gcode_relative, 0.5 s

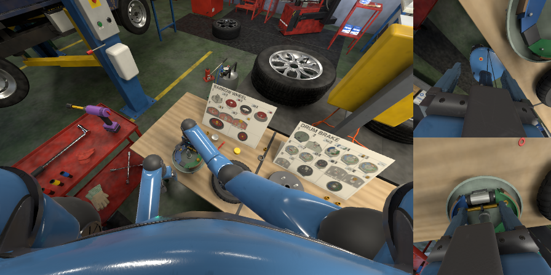R 520 101 92, -1 0 -100, -50 -87 1, 75. L 323 224 105, 0 0 -100, 20 -98 0, 94. Base. Camera 100 2 892, 53 2 -85, 3 -100 0

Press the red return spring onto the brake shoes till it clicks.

T1 G91 G1 X24.8 Y-60.1 Z24.0 A0.6 B-0.6 C-2.3 S34.9
T2 G91 G1 X-11.3 Y59.4 Z0.2 A0.0 B-0.1 C14.6 S94.0
